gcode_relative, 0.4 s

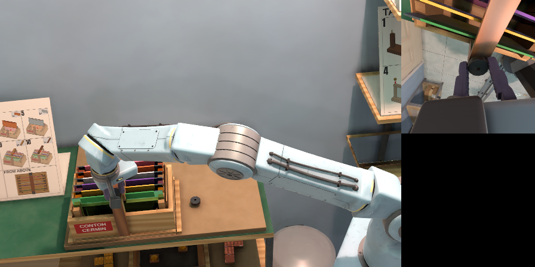R 745 181 198, 13 -5 -99, -49 -87 -2, 29. Base. Camera 40 873 1218, 39 -64 -66, -88 -46 -7

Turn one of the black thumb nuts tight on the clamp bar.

G91 G1 X1.1 Y-0.1 Z0.5 A0.4 B-0.1 C-4.7 S1.4
